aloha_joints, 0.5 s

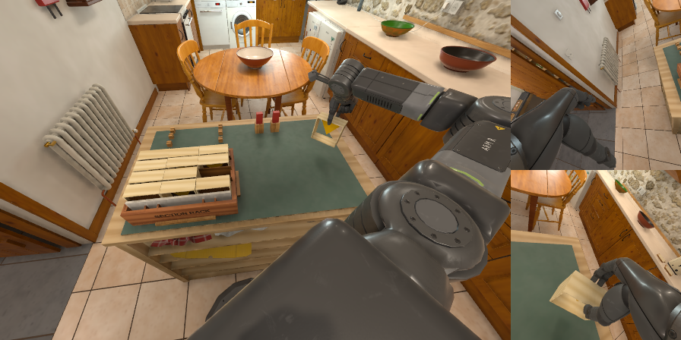R joints 91 95 -94 98 52 -80 82, 347 -658 189, 1 -2 -100, 26 -96 2, 41, tips 15 19 124, 24 75 125, 6 75 125, -10 40 59, -20 38 56. L joints -14 128 36 75 118 -76 9, 457 427 531, 0 0 -100, -100 0 0, 96, tips 15 12 123, 21 -106 124, 4 -106 125, -13 -107 122, -28 -104 102. Torso joints 366. Base. Head -38 50. Camera 52 -49 603, 50 -39 -77, -61 -79 0
[-0.252, 2.238, 0.631, 1.312, 2.068, -1.334, 0.158, 1.00, 0.015, 0.012, 0.123, 0.021, -0.106, 0.124, 0.004, -0.106, 0.125, -0.013, -0.107, 0.122, -0.028, -0.104, 0.102, 1.595, 1.663, -1.635, 1.713, 0.900, -1.400, 1.430, 0.43, 0.015, 0.019, 0.124, 0.024, 0.075, 0.125, 0.006, 0.075, 0.125, -0.010, 0.040, 0.059, -0.020, 0.038, 0.056, 0.366, 0.000, 0.000, 0.000, -0.659, 0.876]

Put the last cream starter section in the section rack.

[-0.252, 2.238, 0.631, 1.312, 2.068, -1.334, 0.158, 1.00, 0.015, 0.012, 0.123, 0.021, -0.106, 0.124, 0.004, -0.106, 0.125, -0.013, -0.107, 0.122, -0.028, -0.104, 0.102, 1.626, 1.565, -1.489, 2.057, 0.929, -1.661, 1.509, 0.27, 0.016, 0.035, 0.121, 0.023, 0.066, 0.123, 0.006, 0.067, 0.123, -0.010, 0.040, 0.059, -0.020, 0.038, 0.056, 0.366, 0.000, 0.000, 0.000, -0.662, 0.875]
